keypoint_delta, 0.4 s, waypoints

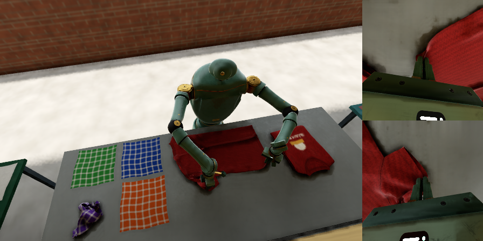R 119 1111 356, 3 97 -23, 16 -23 -96, 4. L 531 1125 519, 1 100 0, -82 0 57, 4. Base. Camera 1955, -3 78 62, 100 4 0

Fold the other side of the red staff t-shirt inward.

R490503473503497486505491478 L502500495496500505504500499 B499500500
